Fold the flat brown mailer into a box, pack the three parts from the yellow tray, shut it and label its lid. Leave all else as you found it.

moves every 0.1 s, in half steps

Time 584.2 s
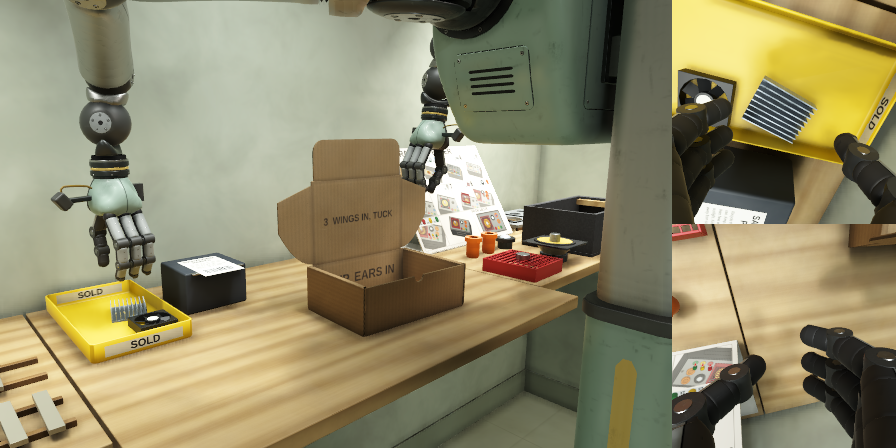C511 R548534544487599491421485440027t500476645i523521646m500521646r477522647e628439550 L406558460500600500421500561080t500550645i523452646m500452647r477452647e434456398

L490514495500578500500e499498514
L494508497500550500500e499498511
Le501500510
hold
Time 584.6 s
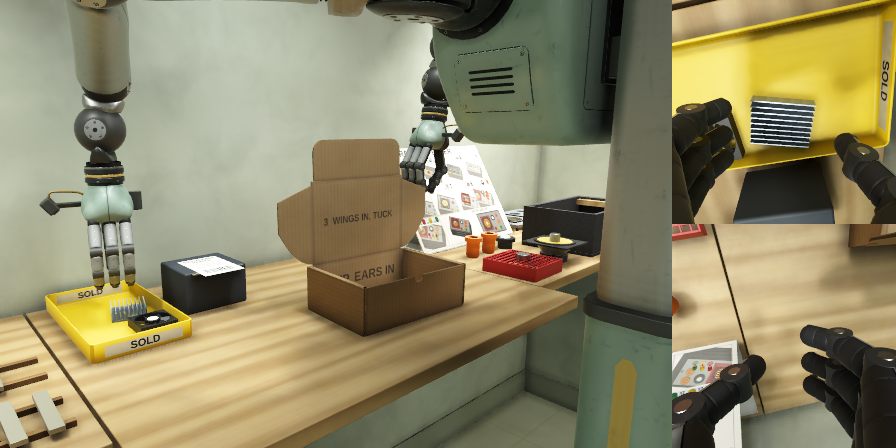C511 R548534544487599491421485440027t500476645i523521646m500521646r477522647e628439550 L404561459501600500456500590080t500550645i523452646m500452647r477452647e434455399

hold
L506492500500466500500t500497500i500502500m500501500r500501500
L508486500500430500500t500498500i500501500m500501500r500500499
L510486502501418501500t500492500i500504500m500503500r500503500
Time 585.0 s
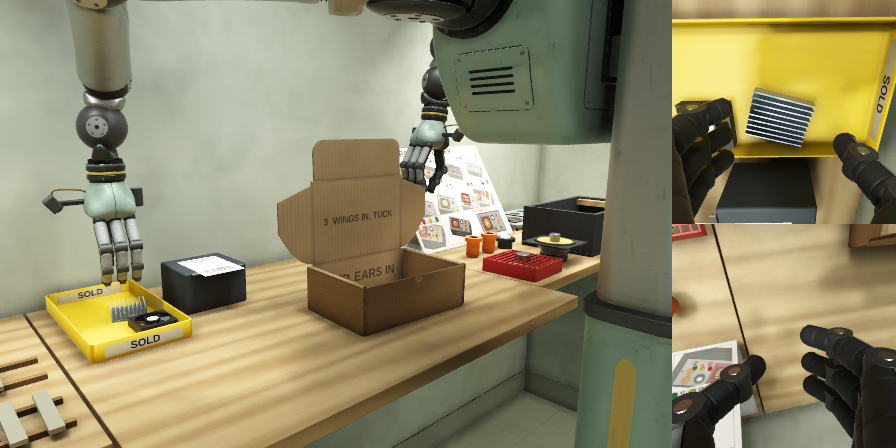C511 R548534544487599491421485440027t500476645i523521646m500521646r477522647e628439550 L405560459500600500435500576079t500548645i523453646m500452647r477452647e434456398

L510490502500418500500t500499500i500502500m500501500r500501500
L510492502500416500500m500501500r500502500
L508494503500416500500t500492500i500505500m500505500r500506500
L510500502500416500500t500501500i500501500m500501500r500502500e498508507
